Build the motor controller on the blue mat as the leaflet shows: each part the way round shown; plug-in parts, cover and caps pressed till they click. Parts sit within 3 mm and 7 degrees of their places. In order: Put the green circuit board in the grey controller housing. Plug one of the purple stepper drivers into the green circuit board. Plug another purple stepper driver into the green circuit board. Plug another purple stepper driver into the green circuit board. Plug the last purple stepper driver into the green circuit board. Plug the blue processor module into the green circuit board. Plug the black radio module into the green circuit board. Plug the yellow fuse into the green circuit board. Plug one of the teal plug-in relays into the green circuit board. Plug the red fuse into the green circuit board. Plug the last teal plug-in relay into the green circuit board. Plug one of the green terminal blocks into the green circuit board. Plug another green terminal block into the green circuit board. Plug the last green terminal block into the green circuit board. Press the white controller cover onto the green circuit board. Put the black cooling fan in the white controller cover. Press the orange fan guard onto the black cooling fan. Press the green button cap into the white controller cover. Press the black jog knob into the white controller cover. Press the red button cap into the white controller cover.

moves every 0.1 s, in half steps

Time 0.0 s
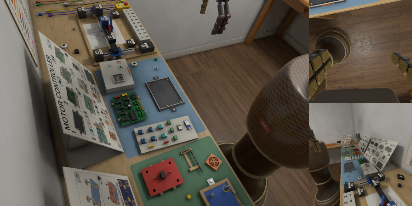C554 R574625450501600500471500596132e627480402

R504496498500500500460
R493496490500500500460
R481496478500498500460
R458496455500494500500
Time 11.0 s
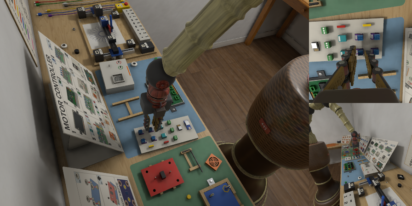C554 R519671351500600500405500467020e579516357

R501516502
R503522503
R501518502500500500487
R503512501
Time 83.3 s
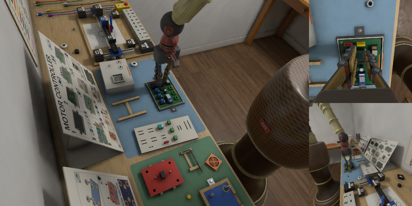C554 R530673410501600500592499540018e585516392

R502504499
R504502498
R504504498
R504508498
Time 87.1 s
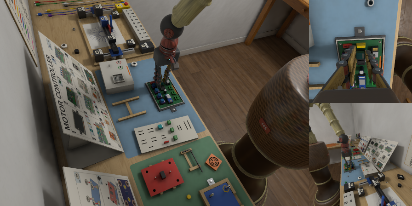C554 R530675410500600500592500540024e584518393

hold
hold
hold
hold
R502478499500500500490
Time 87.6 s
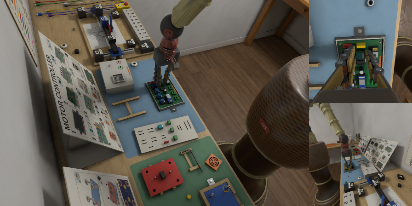C554 R530675410500600500592500540024e584518393

R503460492500498500500
R504448465500484500500
R506452431500466500500
R508464405500450500500
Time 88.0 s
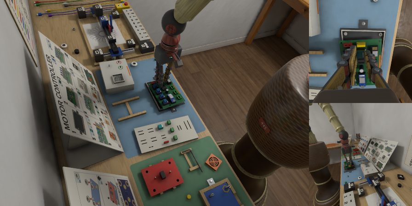C554 R530667404500600500587500550018e587511388

R507482389500440500493
R508494385500432500504
R508496385498426501500
R510496386498424501500
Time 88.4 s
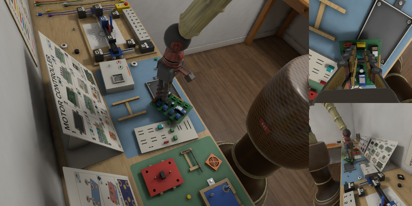C554 R531665381500600501554499584018e587507374

R510496386498424501500
R509496384500424500500
R507496385499428498500
R508500391497436499500
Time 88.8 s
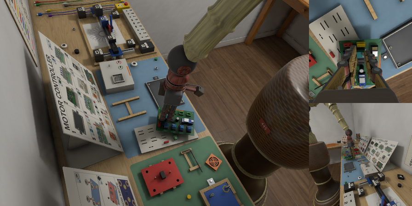C554 R533665357500600501503499600018e588507360

R509506402497444499500
R509518422498456501500
R505526443498470501500
R503528468497482499500
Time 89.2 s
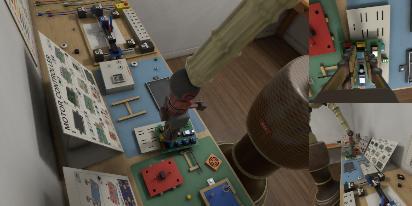C554 R534669340500600501471499596018e587510350

R500524489
R504522500498498501500
hold
hold
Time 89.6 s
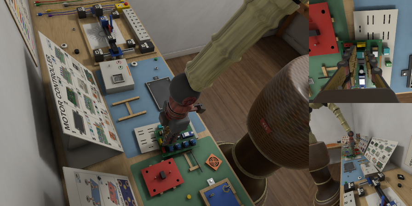C554 R533669338499600501467499594018e586511348

hold
R508520488499500498500
R512518468499496498500
R520518443499492498500
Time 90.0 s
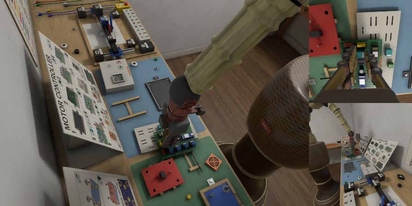C554 R533670335499600501465499594018e587511346

R526518427497490497500
R525522438497492497500
R519526463499494498500
R513526485
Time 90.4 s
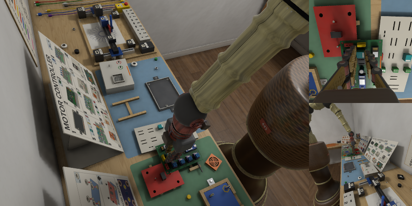C554 R536671323499600501460499592018e588512339

R510526498
hold
hold
hold
hold
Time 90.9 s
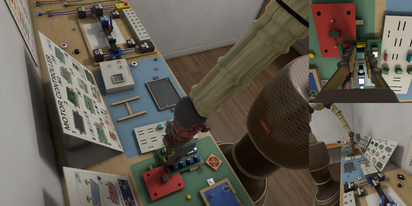C554 R537672322500600500459500591018e587513338

hold
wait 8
R501502517499504498500
R498492534499508498500
R491488563500514500500
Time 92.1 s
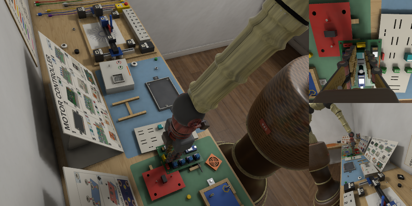C554 R536672326501600500462500592018e587513340

R485488584500518500500
R487500578500516500500
R492508552500510500500
R496508521
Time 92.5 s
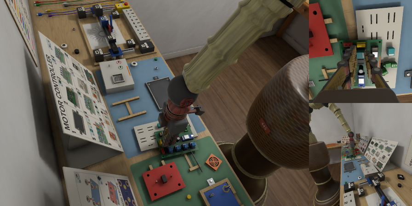C554 R533672339500600500470500596018e586512348

hold
hold
hold
hold
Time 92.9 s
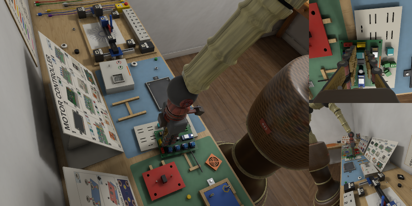C554 R533672339501600501470500596018e585513349

hold
R508500483498498501500
R513498461498496501500
R521498429498490501500
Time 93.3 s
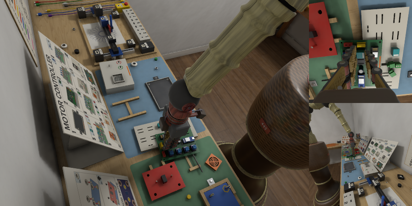C554 R535672334500600500468500595018e586512347

R525500410498486501500
R524508421500488500500
R516516449
R508512479498498501500
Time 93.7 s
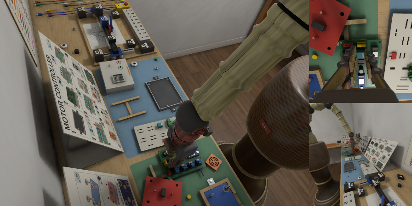C554 R538673319500600501462499592018e588513337

hold
hold
R504500509
R501488517
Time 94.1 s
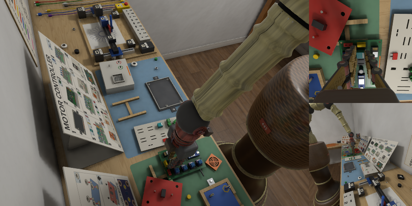C554 R538673320500600500462500592018e588513337

R495478544
R488472567500498500500
R487482583
R487494583
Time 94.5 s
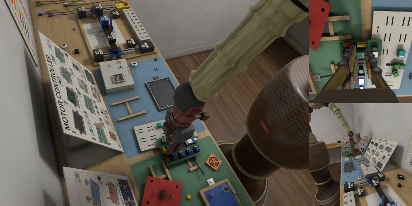C554 R536670333500600499461501592018e588510344

R489504560
R493510534
R499506513
R502500504
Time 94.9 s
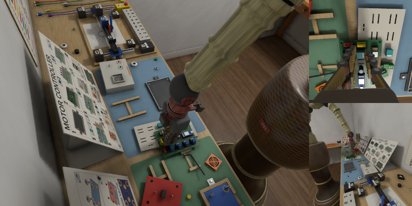C554 R534672339500600500461500592018e586512349

hold
hold
hold
hold
R502498504
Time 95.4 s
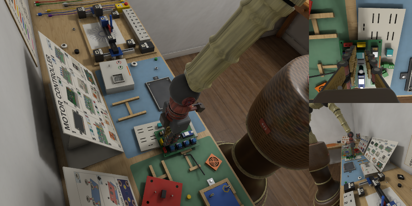C554 R534672339500600500461500592018e586512349

hold
hold
hold
R503496501
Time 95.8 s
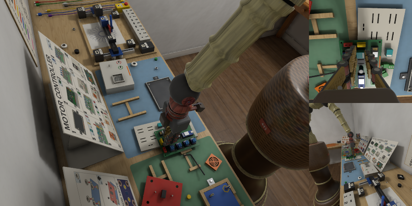C554 R534672339500600500461500592018e586512349

R504492498
R502480499
R501468502
R500460504
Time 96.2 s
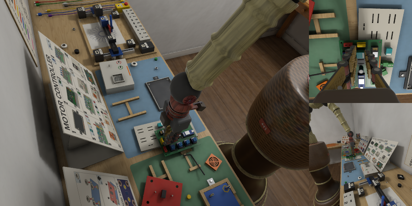C554 R535669339500600500461500592018e588509350

R501458513499506498500
R498462545499522498500
R496470579499540498500
R494484604500556500500
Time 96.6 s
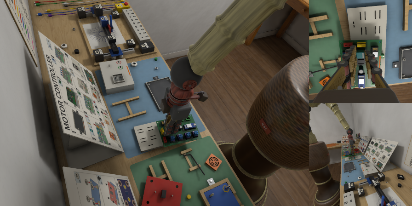C554 R534662347501600499474501597018e590505355

R491490612500566500500
R494496613502572499500
R495498610502574499500
R495498605502576499500
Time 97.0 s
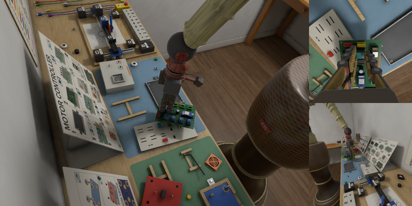C554 R532661370500600499524501597018e590504368

R494496604502576499500
R495496605502576499500
R496500607502574499500
R495506601502564499500
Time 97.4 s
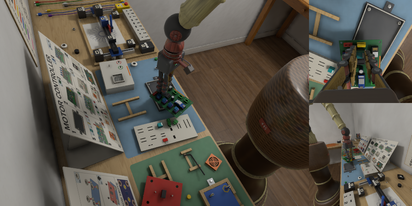C554 R531662392500600499571500571018e589506381

R495512588502554499500
R496524565503540501500
R499532542501528502500
R502532519501516502500
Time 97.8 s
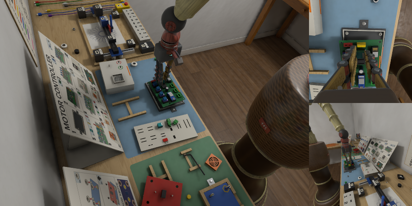C554 R530667407500600499589500545018e587511390

R502522505
R504510498
hold
hold
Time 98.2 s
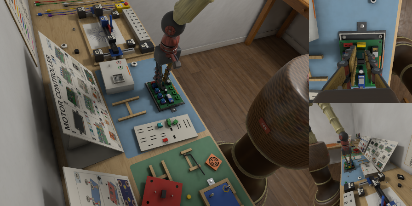C554 R530671407500600500590500543018e586514390

hold
hold
hold
R501494497
hold
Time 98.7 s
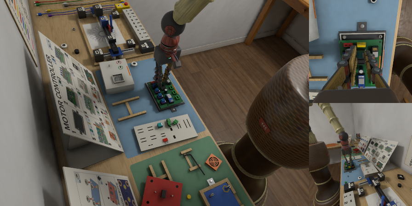C554 R530670407500600500590500543018e586514390

hold
hold
R505498511499500503500
R505502522500500504500
R506504517
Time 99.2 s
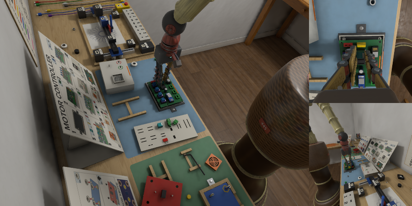C554 R530671410498600499590502543018e586514392

R504502505
R502500499
R501500497
R502502499
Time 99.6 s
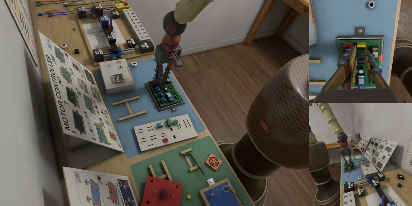C554 R530672410498600500590502543018e586515392

R504502498
R504504498
R504504498
R504506498
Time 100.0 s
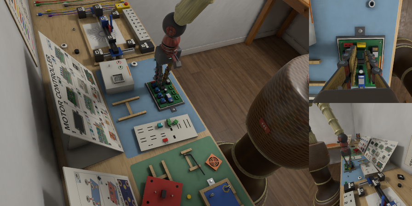C554 R530674410498600499590502543018e585516393

R504504498501500502500
hold
hold
R504500498500500500510
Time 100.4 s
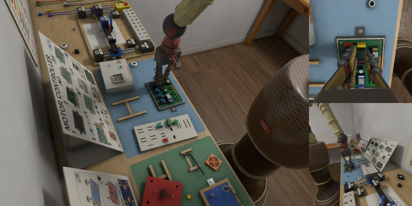C554 R530674410498600500590502543018e585516393

R504500498500500500507
hold
hold
hold
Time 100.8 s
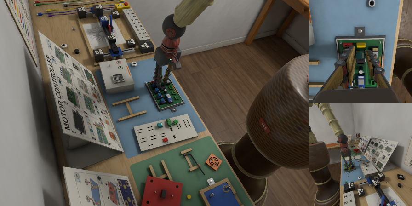C554 R530675410498600500590502543025e585517393

hold
hold
R502496499
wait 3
R504482498
R504468494
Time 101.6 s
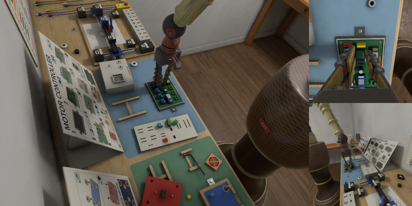C554 R530674410498600500590502543025e585516393

R502452475501502502500
R503450448501506502494
R502460411503510501500
R504478382503514501500
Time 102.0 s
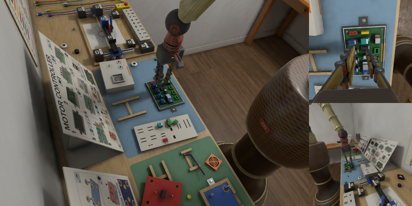C554 R530665401497600501592503539025e589509385

R503492365503518503500
R504496362502520504500
R505496364502520504500
R505496364502520504500
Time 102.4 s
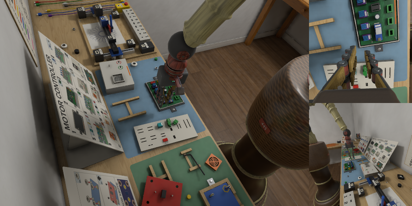C554 R530665373495600505596504527019e589506368

R505496364502522504500
R504496362502524504500
R504498362502524504500
R505498364503522503500
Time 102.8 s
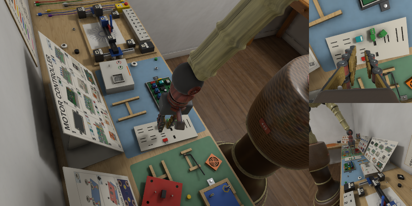C554 R531665345493599509599506511019e591507350

R505498364503522501500
R506498366501522502500
R504498371501520502500
R504496378501518502500
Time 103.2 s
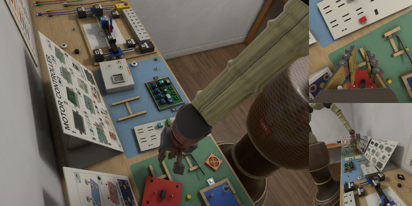C554 R531665317493599513600507496019e592511332

R503496389501514502500
R503500404501512502500
R503504424500508500500
R502508440500506500500
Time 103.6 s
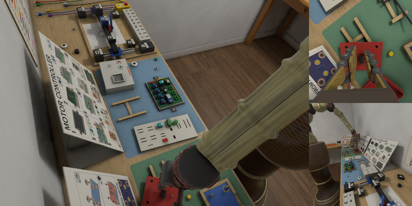C554 R531665296494599516599508487019e594516320

R501512464498504501500
R502516484
R503508497
R503502501
